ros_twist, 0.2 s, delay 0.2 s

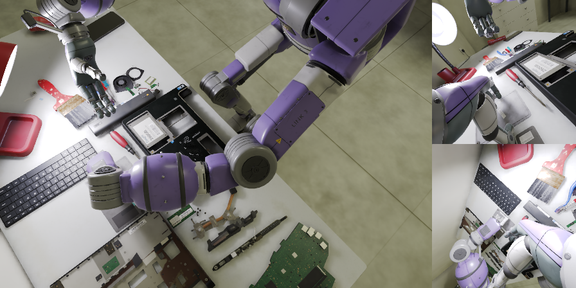R 550 -108 206, 0 100 0, 26 0 -97, 96, tips 15 -12 123, 21 106 124, 4 106 125, -13 107 122. L 614 -19 4, -12 2 -99, 2 100 2, 39, tips 16 -10 114, 15 -86 114, 6 -43 70, -10 -41 62. Base. Camera 655 340 788, -35 -30 -89, -76 65 8

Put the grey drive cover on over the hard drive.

right_twist: {linear: {x: 0.000, y: 0.000, z: 0.000}, angular: {x: 0.00, y: 0.00, z: 0.00}}
right_gripper: {position: 0.096}
right_thumb: {thumb_x: 0.000, thumb_y: 0.000, thumb_z: 0.000}
right_index: {index_x: 0.000, index_y: 0.000, index_z: 0.000}
right_middle: {middle_x: 0.000, middle_y: 0.000, middle_z: 0.000}
right_ring: {ring_x: 0.000, ring_y: 0.000, ring_z: 0.000}
left_twist: {linear: {x: -0.003, y: 0.002, z: 0.016}, angular: {x: 0.00, y: 0.00, z: 0.00}}
left_gripper: {position: 0.025}
left_thumb: {thumb_x: 0.000, thumb_y: 0.000, thumb_z: 0.000}
left_index: {index_x: 0.000, index_y: 0.000, index_z: 0.000}
left_middle: {middle_x: 0.003, middle_y: 0.000, middle_z: -0.008}
left_ring: {ring_x: 0.000, ring_y: -0.003, ring_z: -0.008}
cmd_vel: {linear: {x: 0.000, y: 0.000}, angular: {z: 0.00}}
